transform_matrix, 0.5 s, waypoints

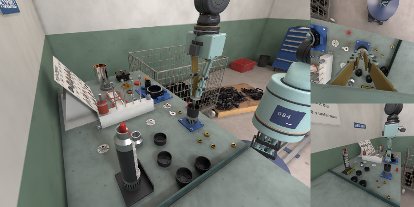R 551 -389 190, 0 0 -100, 26 97 0, 16. Base. Camera 1116 -163 508, -64 -53 -55, -63 78 -1
matrix: -0.967 0.256 -0.004 0.551 0.256 0.967 0.000 -0.389 0.004 -0.002 -1.000 0.190; gripper: 0.016
base: 0.000 0.000 0.000

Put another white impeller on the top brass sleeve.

matrix: -0.967 0.255 0.004 0.552 0.255 0.967 -0.001 -0.389 -0.004 0.000 -1.000 0.133; gripper: 0.031
